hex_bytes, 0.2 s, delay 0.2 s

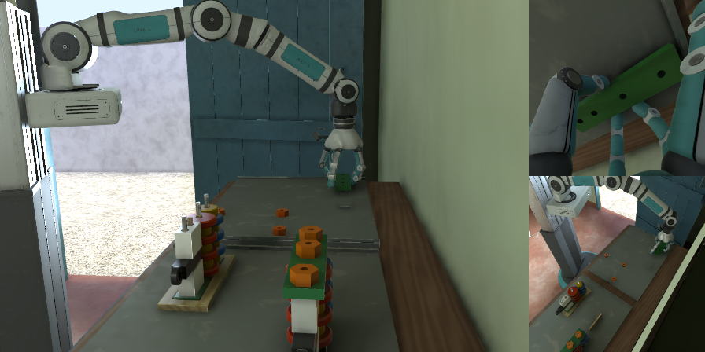R 219 323 1385, 0 100 0, 99 0 -15, 43, tips 0 -29 145, 108 -35 133, 17 24 146, -17 25 146, -109 -35 133. Base. Camera 358, -1 22 98, 100 3 0

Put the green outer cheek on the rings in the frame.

7FF7F97BA800800800D3980080C8057D780D81C80080080080080080082E80E820800800800
